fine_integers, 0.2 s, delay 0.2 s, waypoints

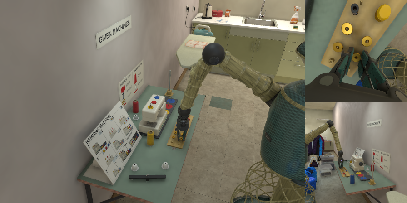R 597 -352 778, 0 0 -100, -99 16 0, 23. Base. Camera 921 979 1933, -7 -84 -54, -100 7 2
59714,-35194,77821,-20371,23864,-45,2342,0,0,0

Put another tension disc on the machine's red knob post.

59924,-35357,79322,-20401,23835,-34,0,1,0,0
